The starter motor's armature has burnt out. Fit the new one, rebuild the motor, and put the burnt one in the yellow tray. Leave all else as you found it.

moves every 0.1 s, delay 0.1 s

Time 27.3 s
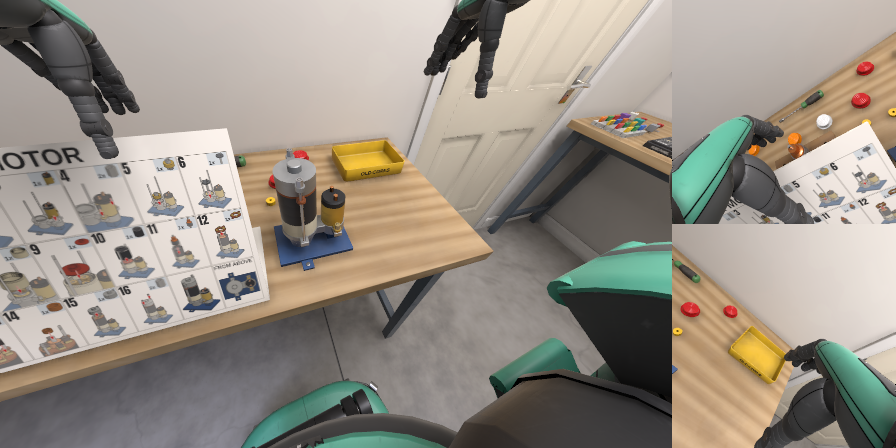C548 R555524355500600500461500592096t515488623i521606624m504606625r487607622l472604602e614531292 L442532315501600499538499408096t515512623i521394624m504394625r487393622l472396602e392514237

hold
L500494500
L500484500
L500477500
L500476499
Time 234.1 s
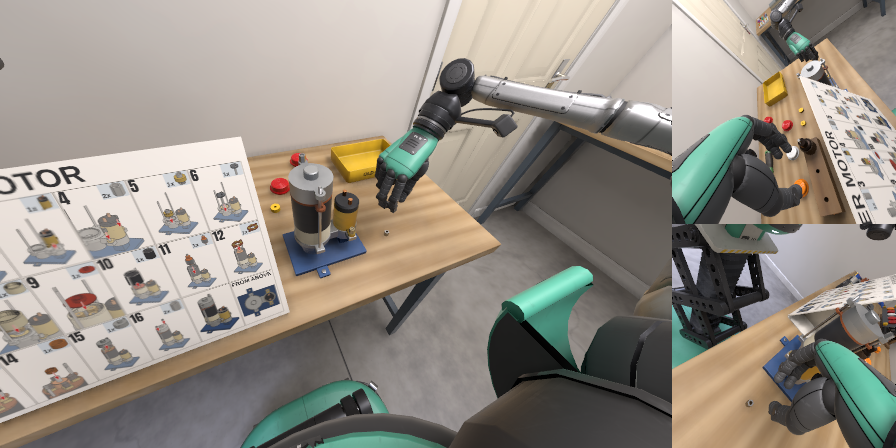C548 R540579334500600499437499423022t515528624i524565625m506566625r490540566l479540559e608523297 L414519306500600500416500446041t515481624i524425626m506425626r490460566l479461559e387520230

R501532500501491500500
R502528499
R501517499
R500506500
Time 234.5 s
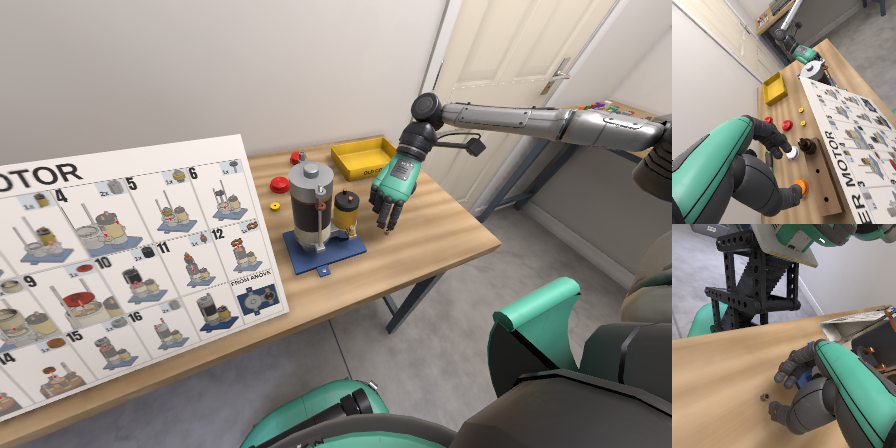C548 R541592334500600499447499415022t515528624i524565625m506566625r490540566l479540559e606524300 L414519306500600500416500446041t515481624i524425626m506425626r490460566l479461559e387520230

hold
hold
hold
hold
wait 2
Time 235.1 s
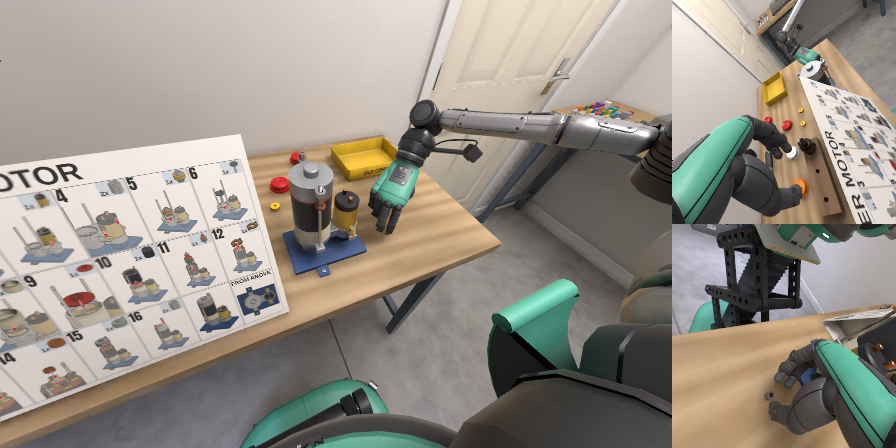C548 R541592334500600500447500415022t515528624i524565625m506566625r490540566l479540559e606524300 L414519306500600500416500446041t515481624i524425626m506425626r490460566l479461559e387520230

R501499500
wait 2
R500500500
R499502500
R499507500
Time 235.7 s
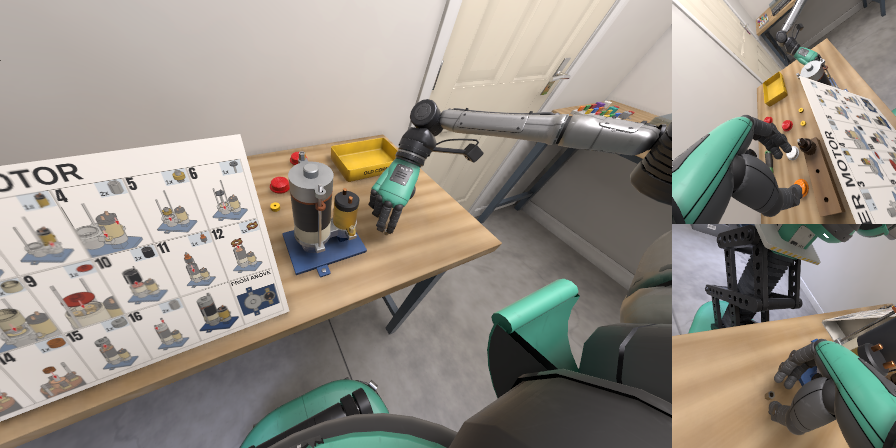C548 R541592334500600500447500415022t515528624i524565625m506566625r490540566l479540559e606525300 L414519306500600500416500446041t515481624i524425626m506425626r490460566l479461559e387520230

R499510499
R500510499
R500509500
R500508500
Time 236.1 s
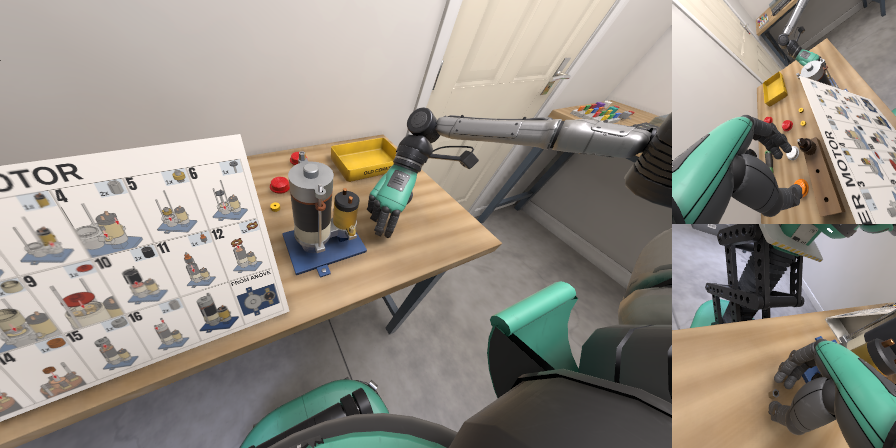C548 R541597334500600500447500415022t515528624i524565625m506566625r490540566l479540559e605526301 L414519306500600500416500446041t515481624i524425626m506425626r490460566l479461559e387520230

R500506500
hold
hold
hold
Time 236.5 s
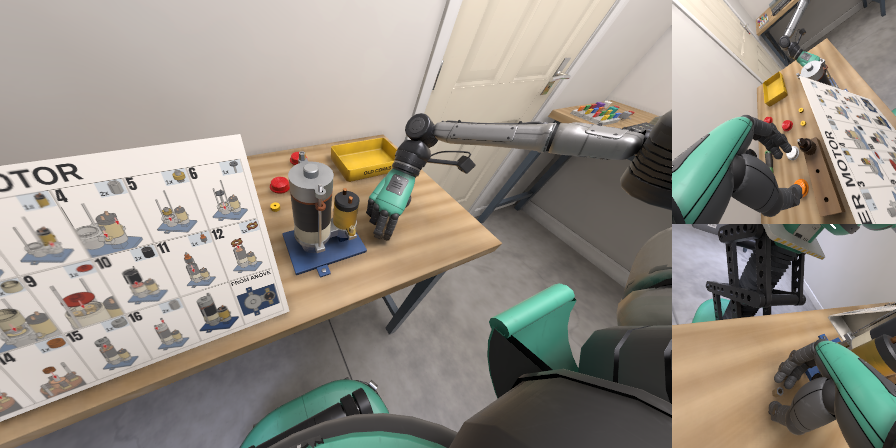C548 R541598334500600500447500415022t515528624i524565625m506566625r490540566l479540559e605526301 L414519306500600500416500446041t515481624i524425626m506425626r490460566l479461559e387520230

Rt500504500i500497500m501497500
R500499499500499500500
R500499499500500500500t500504500i500496500m500496500
Rt500504500i500496500m500496500
Ri500496500
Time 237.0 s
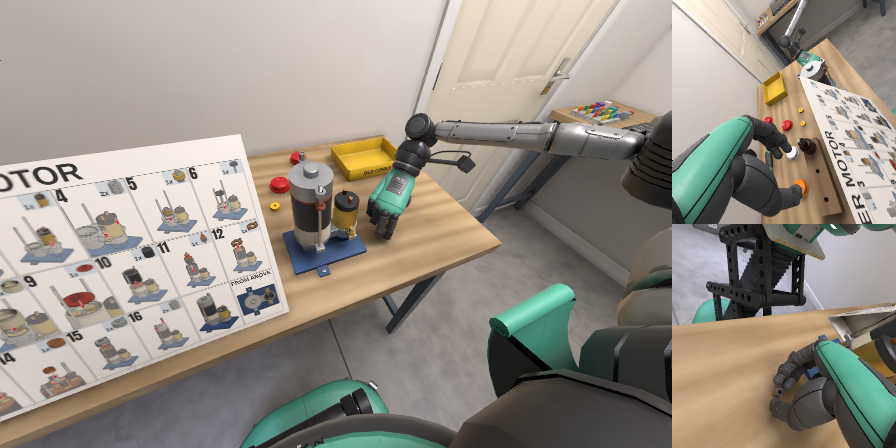C548 R541598334500600500447500415015t515532624i524562625m506562625r490540566l479540559e605526301 L414519306500600500416500446041t515481624i524425626m506425626r490460566l479461559e387520230

R500500500t500504500i500496500m500496500
Rt500504500i500496500m500496500
Rt500504500i500496500m500496500
Rt500504500i500496500m500496500
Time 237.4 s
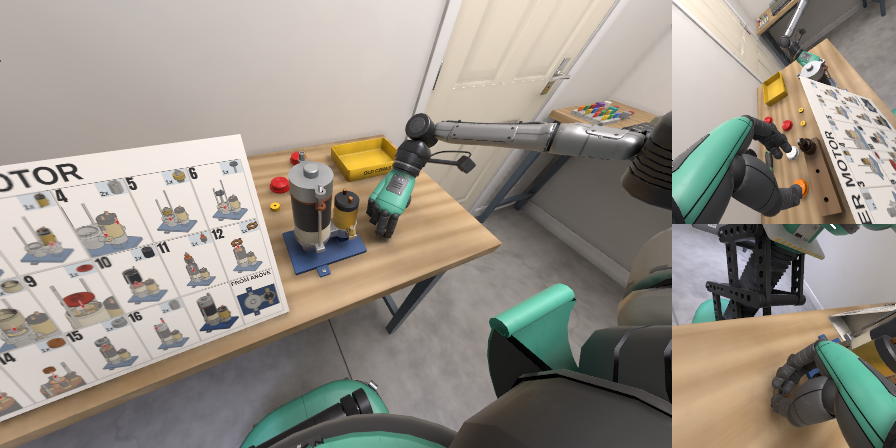C548 R540598334500600500447500415005t515537624i524556625m506557625r490540566l479540559e605526301 L414519306500600500416500446041t515481624i524425626m506425626r490460566l479461559e387520230

Rt500499500i500499500m500496500
R500499500i500501500m500495500
R500494500t500502500i500499500m500499500
R500486500t500508498i499497499m500499499r500500499
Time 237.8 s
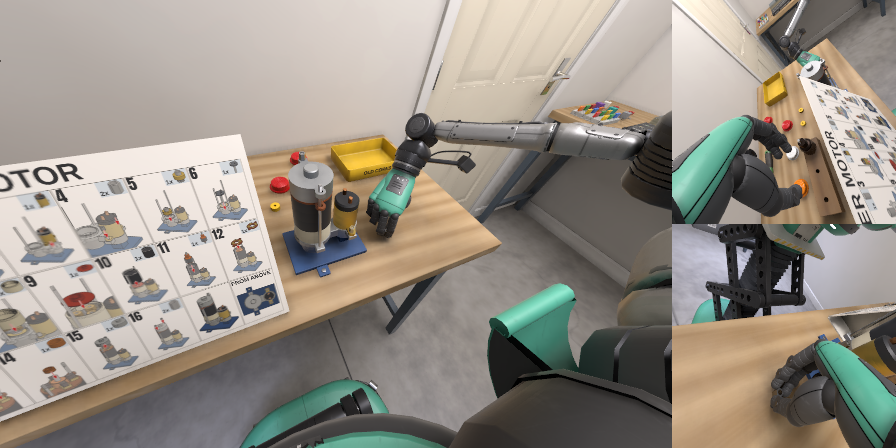C548 R540597334500600500447500415004t515535625i524556626m507553626r490540566l479540559e605526301 L414519306500600500416500446041t515481624i524425626m506425626r490460566l479461559e387520229

R500475500500497500500t501512497i499494499m499498498r500500497l500500498e501492498
R500464500500493500500i499494498m499496497e498488500
R498454499500486500500t501508498m500496498r500500497l501500497e495485503
R497448498500480500500r500500497e489485507
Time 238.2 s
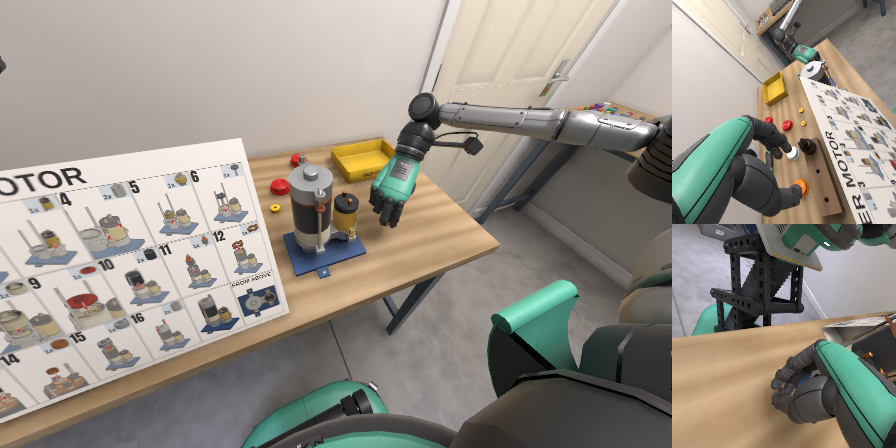C548 R540584335499600500456500410000t515539624i524554626m506554624r490540563l479540557e605523301 L414520307500600500416500446041t515481624i524425626m506425626r490460566l479461559e387520230

R496445498500477499500t501508497i498495498r500500497l501500498e486482508
R495443498499476499500t501510497i498494498m500495498r500500497l500500498e484480508
R493444497499476500500t501511496r500500497l500500498e481480509
R490446495499476500500m499495498l500500498e479478508
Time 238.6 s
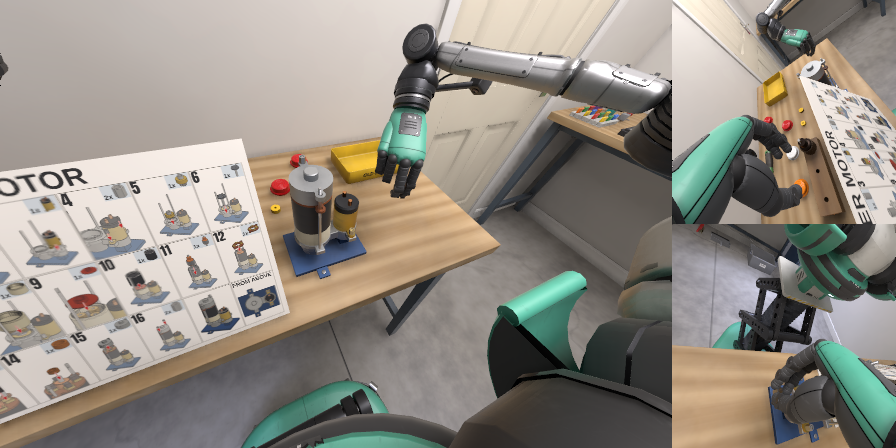C548 R538561333499600500489500401000t515539624i524555626m507554625r490540560l479540554e598515304 L414520307500600500416500446041t515481624i524425626m506425626r490460566l479461559e387520229

R481450490500475500500i498493497r500501498l500501498e473465505
R471456484500475500500l500501498e466452500
R462469478500476499500t500508497m500496498r499501498e461457500
R456481475500477499500t500506498i499495498m500497498r499501499l500501499e458470503
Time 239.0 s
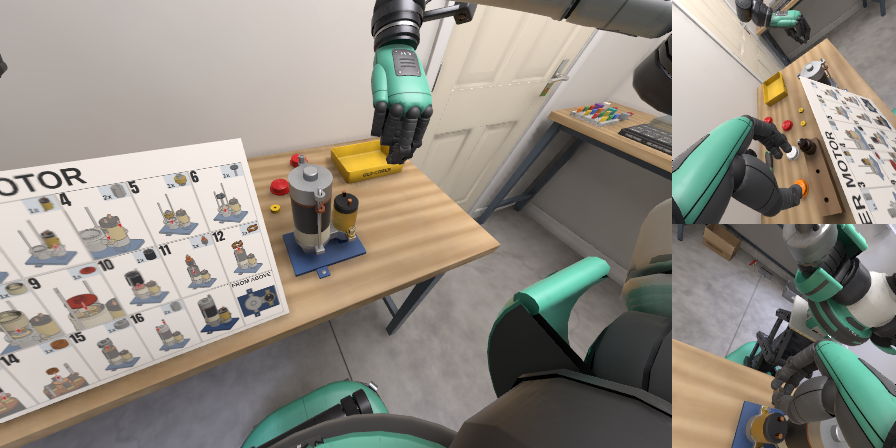C548 R527543327500600500525500403000t515539624i524554625m506553625r490541557l479541552e585498305 L414520307500600500416500446041t515481624i524425626m506425626r490460566l479461559e387520230

R452492473500477500500t501508497e458481505
R452498473500477501500t501510497i498494498r500502499e457487505
R457502475499479501500t501511497m500496499e459492505
R464503479500482500500e465495503
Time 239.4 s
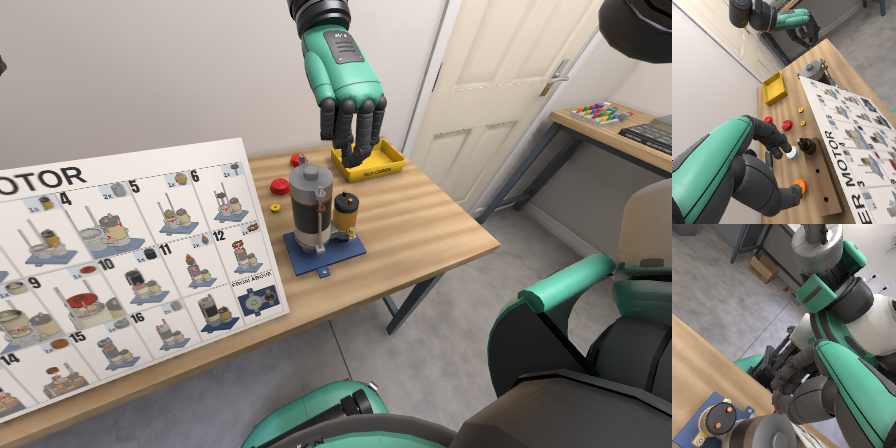C548 R508541316500600500555500417000t515539624i524555625m506553625r490542556l478542551e567492307 L414520307500600500416500446041t515481624i524425626m506425626r490460566l479461559e387520229

R477508487500489500500t501508497e477500503
R490514494500495501500t500506498i499494498m500497498e489503503
R498511499e499503502
hold
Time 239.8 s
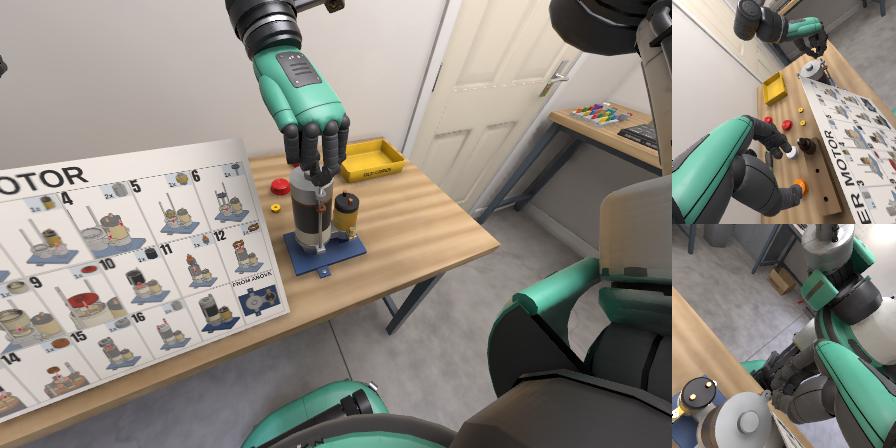C548 R501545312500600500564500423000t515539624i524554625m506553625r490543556l478542551e561492308 L414520307500600500416500446041t515481624i524425626m506425626r490460566l479461559e387520229

hold
R500499500500500500500
hold
R501501499
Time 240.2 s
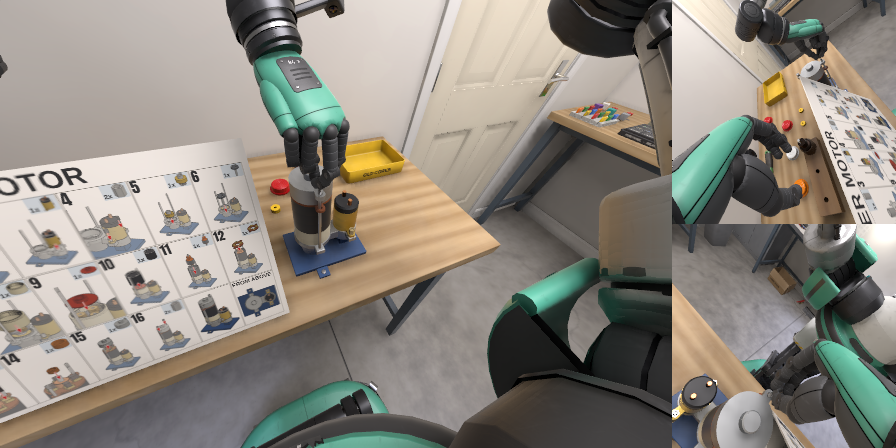C548 R501545313500600500564500423000t515539624i524554625m506553625r490543556l478542551e561492308 L414520307500600500416500446041t515481624i524425626m506425626r490460566l479461559e387520230

hold
R501502499
R500503499
R500503499
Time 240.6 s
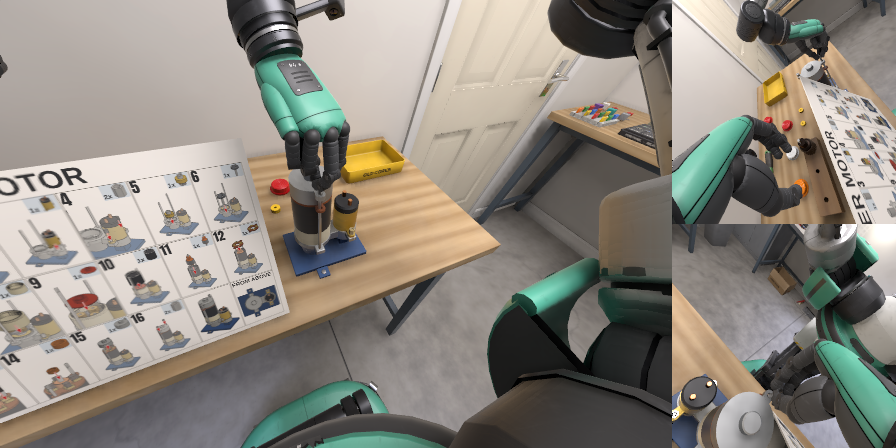C548 R501546312500600500564500423000t515539624i524554625m506553625r490543556l478542551e561493308 L414520307500600500416500446041t515481624i524425626m506425626r490460566l479461559e387520229

R500503500
R500503500
R501504500
Rt501509497
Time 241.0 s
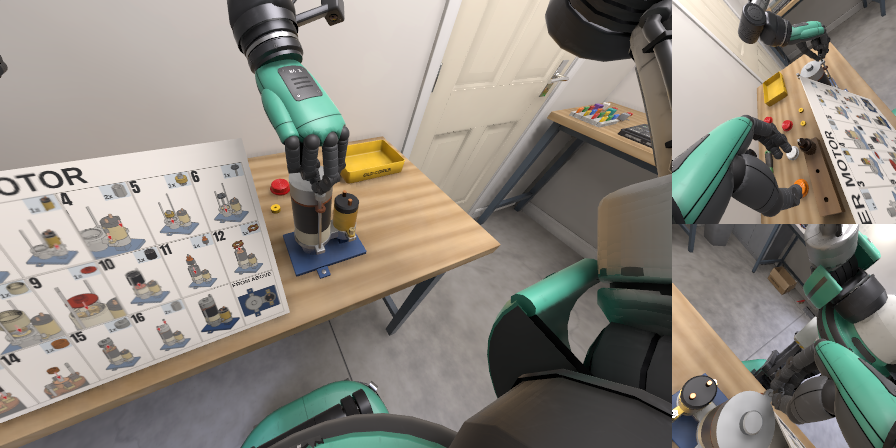C548 R501547312500600500564500423000t515539624i524554625m506553624r490543556l478542551e561493309 L414520307500600500416500446041t515481624i524425626m506425626r490460566l479461559e387520230

Rt501511496
Rt502512496m500496498
R500500499t501508497i499496498m500498499
Ri499496499
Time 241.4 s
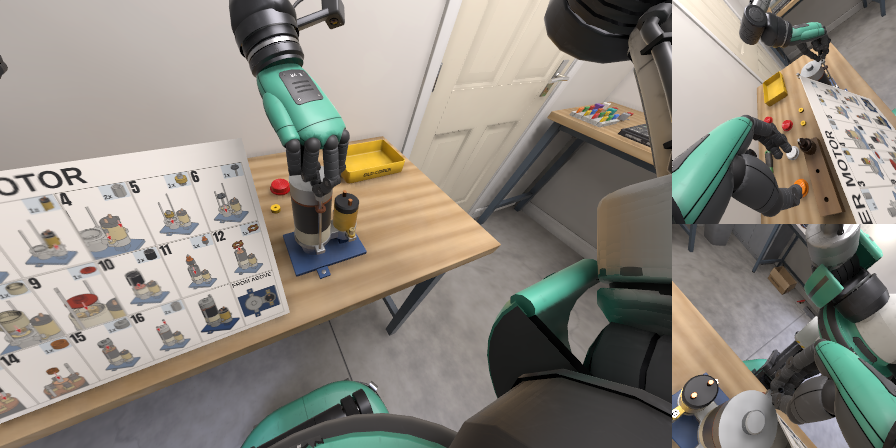C548 R502548312500600500564500423000t515539624i524554625m506553624r490543556l478542551e561494309 L414520307500600500416500446041t515481624i524425626m506425626r490460566l479461559e387520229

hold
R500501500500505500500
R500503501500514500500
R500504501500529500500e514501499
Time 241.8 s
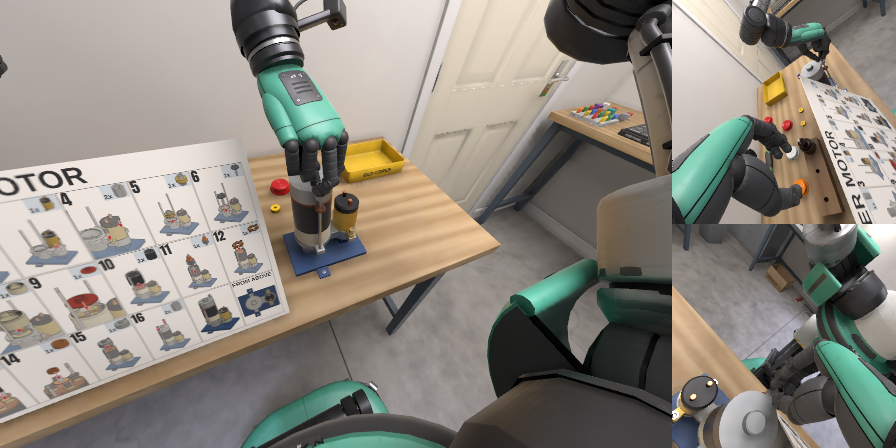C548 R501549313500600500557500418000t515539624i524554626m506554625r490543556l478542551e562494309 L414520307500600500416500446041t515481624i524425626m506425626r490460566l479461559e387520229

R500502500500544500500e528509501
R501500500500554500500e542521503
R501500500499558501500e550528501
R501500500500558500500t501510497i498495498m500497499e552526494
